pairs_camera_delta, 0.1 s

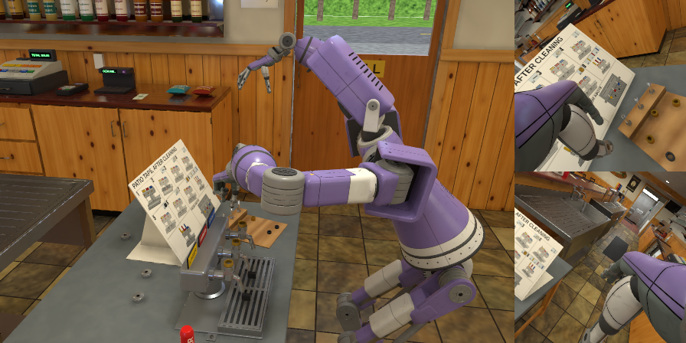R -10 -332 1690, -13 93 34, -99 -12 -4, 96, tips 15 -12 123, 21 106 124, 4 106 125, -13 107 122. L -96 96 1373, -3 90 43, 66 34 -67, 16, tips 15 -25 124, 15 -68 125, 7 -44 74, -10 -40 66. Base. Camera 789, 0 -92 -40

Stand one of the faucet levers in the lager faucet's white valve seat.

R: position x=+0 y=+0 z=+0 thumb thumb_x=+0 thumb_y=+0 thumb_z=+0 index index_x=+0 index_y=+0 index_z=+0 ring ring_x=+0 ring_y=+0 ring_z=+0 | L: position x=-7 y=+4 z=+30 rotation rx=-0.9 ry=-1.1 rz=-1.0 grip=-3 thumb thumb_x=+0 thumb_y=-2 thumb_z=+0 index index_x=+0 index_y=+1 index_z=+0 middle middle_x=-1 middle_y=+0 middle_z=+0 ring ring_x=+0 ring_y=+0 ring_z=+0 | base forward=+0 left=+0 turn_left=+0.0
